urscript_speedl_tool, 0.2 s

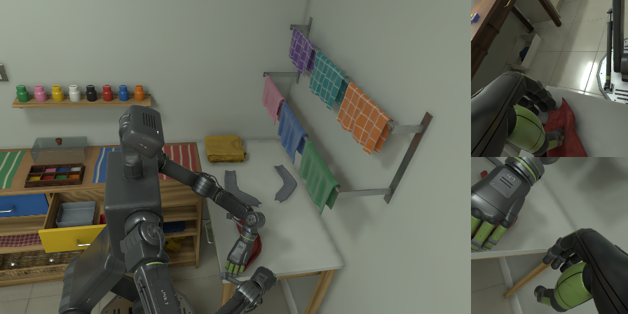R 196 1118 715, 14 97 22, 50 -26 83, 34, tips 15 22 124, 22 71 125, 4 71 125, -13 72 122, -28 74 109. L 109 1199 847, 2 100 3, 52 -4 86, 34, tips 15 -22 124, 21 -71 125, 4 -72 125, -13 -72 122, -27 -74 109. Base. Camera 1383, 6 60 79, 100 -10 0

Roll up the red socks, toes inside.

speedl(in_tool([0.000, 0.000, 0.000, 0.00, 0.00, 0.00]), a=5) # right
rq_move(164) # right
set_thumb([0.000, 0.000, 0.000]) # right
set_index([0.000, 0.000, 0.000]) # right
set_middle([0.000, 0.000, 0.000]) # right
set_ring([0.000, 0.000, 0.000]) # right
set_little([0.000, 0.000, 0.000]) # right
speedl(in_tool([0.000, 0.000, 0.000, 0.00, 0.00, 0.00]), a=5) # left
rq_move(190) # left
set_thumb([0.004, -0.021, 0.000]) # left
set_index([0.000, 0.025, 0.000]) # left
set_middle([0.000, 0.026, 0.000]) # left
set_ring([0.000, 0.029, 0.000]) # left
set_little([0.000, 0.026, 0.000]) # left
set_base([0.000, 0.000, 0.00])
